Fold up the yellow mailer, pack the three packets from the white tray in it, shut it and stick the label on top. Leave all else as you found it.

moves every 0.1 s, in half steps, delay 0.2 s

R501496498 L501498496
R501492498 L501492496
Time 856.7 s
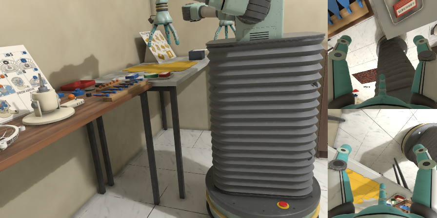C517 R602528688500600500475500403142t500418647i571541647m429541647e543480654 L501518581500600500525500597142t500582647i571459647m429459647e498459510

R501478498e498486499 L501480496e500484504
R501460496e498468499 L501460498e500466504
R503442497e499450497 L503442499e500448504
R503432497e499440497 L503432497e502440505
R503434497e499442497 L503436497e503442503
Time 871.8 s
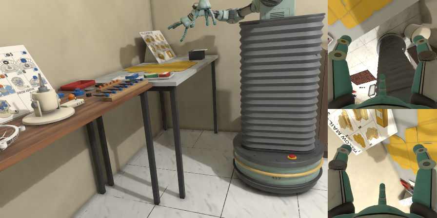C517 R522509768421557523503541409142t500418647i571541647m429541647e635491768 L569500691500600500536500593142t500582647i571459647m429459647e558441621

hold
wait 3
L504500500503502499500
L507502505506508496500
L511506511510512491500
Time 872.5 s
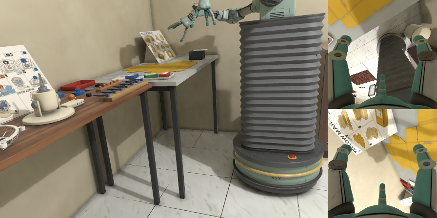C517 R521509768421557523503541409142t500418647i571541647m429541647e635491768 L568500691500600500536500593142t500582647i571459647m429459647e558441621

L516508519514518486500e493522502
L520512525518522481500e491526501
L526514533523528479500e489532500
L530514539528532476500e486540497
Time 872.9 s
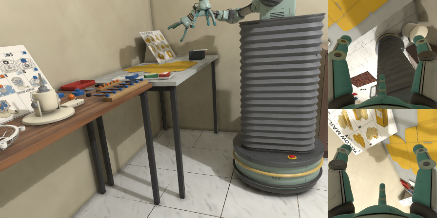C517 R521509768421558523503541409142t500418647i571541647m429541647e635491768 L570501693506600505542493590142t500582647i571459647m429459647e557444621

L533510547535534475500e485546499
L536508552543536471500e483554494
L537502559550536470500e483560489
L536494563558534471500e482568491
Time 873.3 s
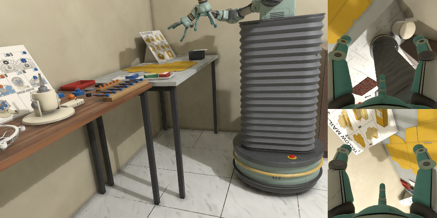C517 R521509768421557523503541409142t500418647i571541647m429541647e635491768 L575504701521596518555473579142t500582647i571459647m429459647e555450620

L532486568565530471500e483570487
L525476569571526471500e484578485
L515468572576518473500e486584486
L501460571581510477500e487588482
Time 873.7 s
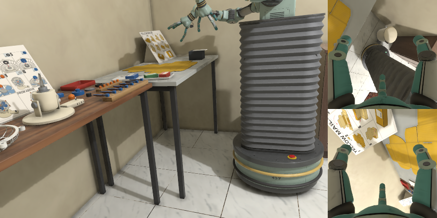C517 R521509768421558523503541409142t500418647i571541647m429541647e635491768 L582503713541581541561442554142t500582647i571459647m429459647e552461618

L483454568584500481500e491590479
L459450563586488483500e494592476
L434450556582476486500e498594478
L405452547579462489500e501594475
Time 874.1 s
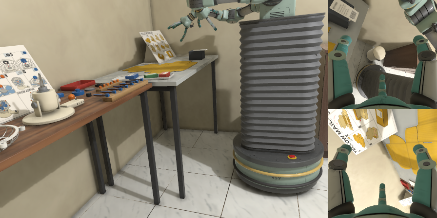C517 R521509768421558523503541409142t500418647i571541647m429541647e635491768 L582496725553550568555418518142t500582647i571459647m429459647e550474614

L379458537572450491500e506594479
L350466524564438490500e509590476
L319478508551426483500e512586479
L292490489540416474500e513576482
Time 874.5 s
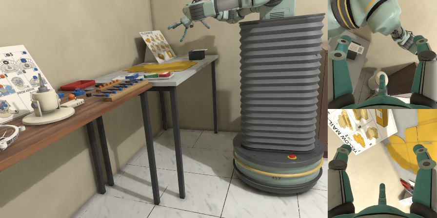C517 R521509768421557523503541409142t500418647i571541647m429541647e635491768 L566487735539512591549413491142t500582647i571459647m429459647e551488610

L271502471527410463500
L260514449519410450500
L262524433513414437500e509530499
L276532419514420428500
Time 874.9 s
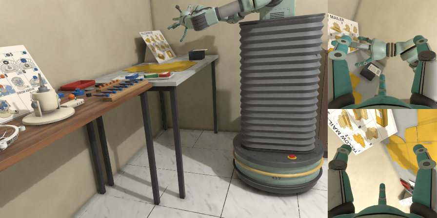C517 R521509768421558523503541409142t500418647i571541647m429541647e635491768 L530485734494489599540409492142t500582647i571459647m429459647e552498607

L296536412515426422500
L317542407516432418500
L339544405521436418500e499484519
L364546403522440419500e500484522
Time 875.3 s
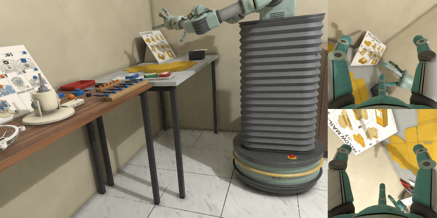C517 R521509768421558523503541409142t500418647i571541647m429541647e635491768 L492491721448494585504400495142t500582647i571459647m429459647e552499606

L388552406524444421500
L408554409525448424500
L429556415523454429500
L447556424523458434500
